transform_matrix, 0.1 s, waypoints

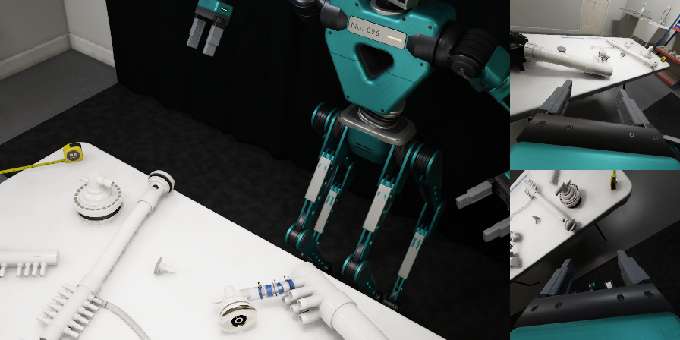R 320 -377 1020, 53 -2 -85, -32 -93 -18, 80. L 395 413 945, 77 -52 -37, -54 -84 6, 81. Camera 1339 586 1729, -62 -47 -62, -62 78 2
right matrix: 0.786 -0.324 0.527 0.320 -0.371 -0.928 -0.016 -0.377 0.495 -0.183 -0.849 1.020; gripper: 0.080
left matrix: 0.345 -0.536 0.770 0.395 -0.151 -0.842 -0.518 0.413 0.926 0.063 -0.371 0.945; gripper: 0.081

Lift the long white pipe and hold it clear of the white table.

right matrix: 0.791 -0.231 0.567 0.366 -0.281 -0.960 0.002 -0.358 0.544 -0.161 -0.824 1.001; gripper: 0.062
left matrix: 0.206 -0.576 0.791 0.404 -0.264 -0.811 -0.522 0.365 0.942 -0.101 -0.319 0.936; gripper: 0.032
